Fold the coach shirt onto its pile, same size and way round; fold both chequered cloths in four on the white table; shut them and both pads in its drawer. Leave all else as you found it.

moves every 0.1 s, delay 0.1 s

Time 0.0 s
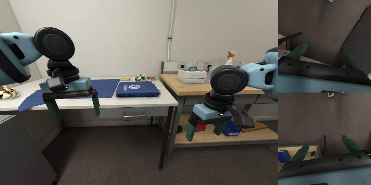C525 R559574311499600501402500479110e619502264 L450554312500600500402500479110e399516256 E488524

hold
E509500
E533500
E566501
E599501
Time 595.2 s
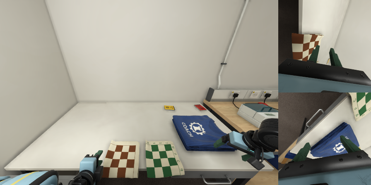C525 R607611319500594534413483546100e646560233 L455618317498550586500414550034e379585270 E500525

hold
hold
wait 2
R500501500
hold
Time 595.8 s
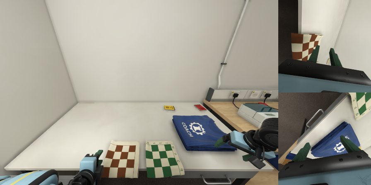C525 R608612319500594534413483547100e646560233 L455618317498550586500414550034e379585270 E500525

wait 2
B500499501
B501497504
B502494508
B503490512
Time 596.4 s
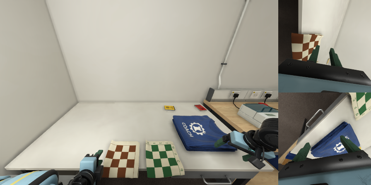C525 R608612319500594534413483547100e646560234 L455618317498550586500414550034e379585270 E500525

B503486515
B504483519
B505480524
L500500500 B507477528
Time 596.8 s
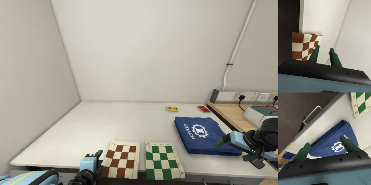C525 R608612319500594534413483547100e646560234 L455618317498550586500414550034e379585270 E500525

B507474531
B508472533
B509470536
B509468538
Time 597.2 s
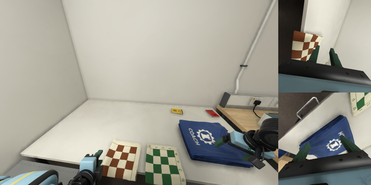C525 R608612319500594534413483547100e646560233 L455618317498550586500414550034e379585270 E500525

B510466541
B510464542
B511463544
B511462545
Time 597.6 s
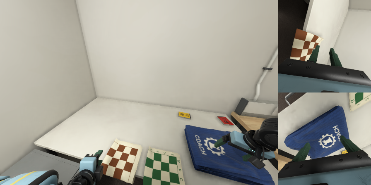C525 R608612319500594534413483547100e646560234 L455618317498550586500414550034e379585270 E500525

B511461546
B511461547
B512461547
B512461546
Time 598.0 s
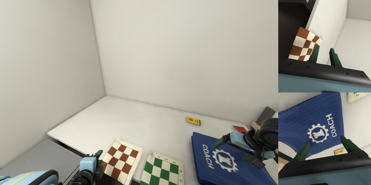C525 R608612319500594534413483547100e647560237 L455618317498550586500414550034e380585269 E500525

B511462545
B511463545
B510464544
B510465541
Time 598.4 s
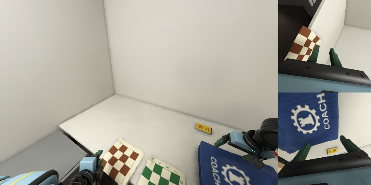C525 R608612319500594534413483547100e647560236 L455618317498550586500414550034e379585269 E500525

B509467539
B509469537
B508471535
R499500500 B508473531
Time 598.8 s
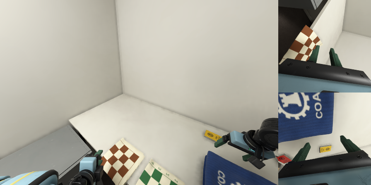C525 R608612319500594534413483547100e646560234 L455618317498550586500414550034e378585270 E500525

B507476528
B506479525
B504482522
B504485518
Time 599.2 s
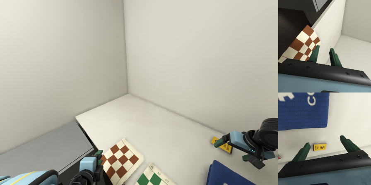C525 R607612319499594534413483547100e646560235 L455618317498550586500414550034e379585269 E500525

B503488514
B502492509
B501496505
hold
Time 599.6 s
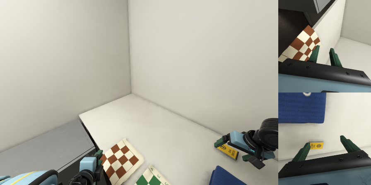C525 R607612319499594534413483547100e645560233 L455618317498550586500414550034e378585270 E500525

hold
hold
hold
E499500
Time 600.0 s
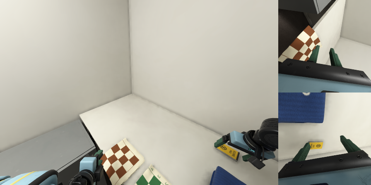C525 R608612319500594534413483547100e646560234 L455618317498550586500414550034e379585270 E500525

E487503
E461509
E428517
E395525
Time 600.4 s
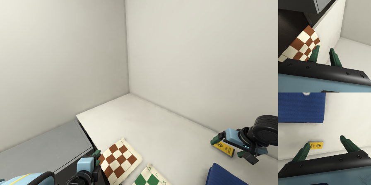C526 R603611324498594534411483542100e645560241 L450618315493550586497414550034e377585264 E497526

E373530
E364532
E369530
E389526
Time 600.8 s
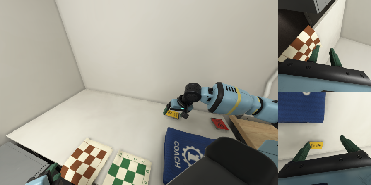C533 R534608364480594527402483488100e615556316 L410615275448550569471414541034e375582192 E465533

E421519
hold
hold
hold
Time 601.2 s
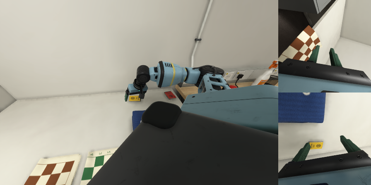C538 R487606368472594519412483457100e579554349 L400613243428550548459414529034e393580154 E446538

hold
hold
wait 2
R506501504
R513502508500501499500
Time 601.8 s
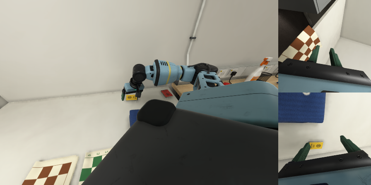C538 R485606368472594519412483456100e577554350 L399613242428550548459414529034e394580152 E445538

R521502512500502498500
R526503516500502498500
R533504521500503497500
R538505523500503497500
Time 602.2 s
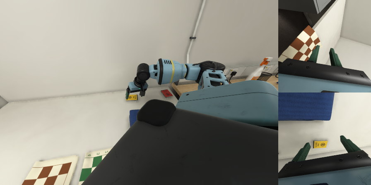C538 R493607373474595520411485457100e583550348 L399613242428550548459414529034e394580152 E445538

R540505525501503497500
R540505525501504497500
R540506525500504497500
R540505525500503497500
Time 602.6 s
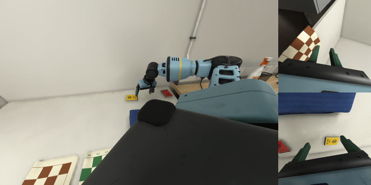C538 R510609383480595522408489462100e591542342 L399613242428550548459414529034e394580152 E445538

R540505525500503496500
R540505525501504496500e508493492
R540505525501504497500e507495493
R540504525501503497500e506496494
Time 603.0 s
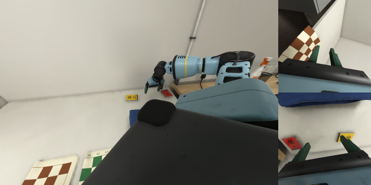C538 R528611394486596523406494466100e595538338 L399613242428550548459414529034e394580152 E445538

R540504525500503497500
R539506524500503497500
R534510522500503497500
R529513519500502498500
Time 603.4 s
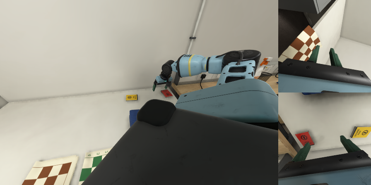C538 R545613405491597524404498471100e597536336 L399613242428550548459414529034e394580152 E445538

R524515516499502499500
R522516516498502499500
R522517516
R521517515499501500500
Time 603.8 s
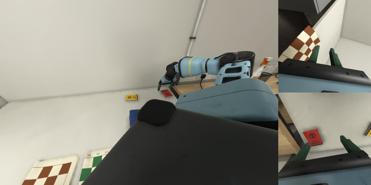C538 R558620413494597522403500474100e595540339 L399613242428550548459414529034e394580152 E445538

R519515513499501500500
R516512512499501499500
R512509509499501499500
R508507506
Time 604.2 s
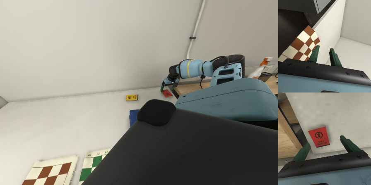C538 R565626418495598521403500475100e593543341 L399613242428550548459414529034e394580152 E445538

R505504503
hold
hold
hold
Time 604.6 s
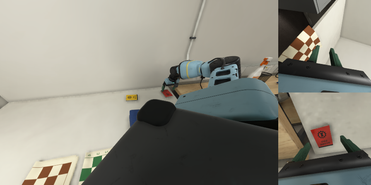C538 R567628420495598520403500475100e592544342 L399613242428550548459414529034e394580152 E445538

R500502502
R501505504
R501509507
R501511509500499500500
R501514510
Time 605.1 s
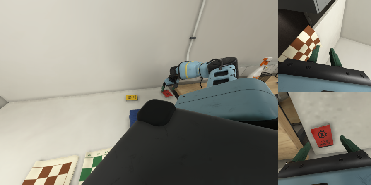C538 R567630422495598520403500476100e590546343 L399613242428550548459414529034e394580152 E445538

R501515511500499500500
R500516508
R500514504
R500511501500500500500
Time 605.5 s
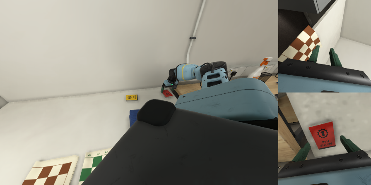C538 R568637426495598520403500474100e585552346 L399613242428550548459414529034e394580152 E445538

R500508501
hold
R500502500
hold
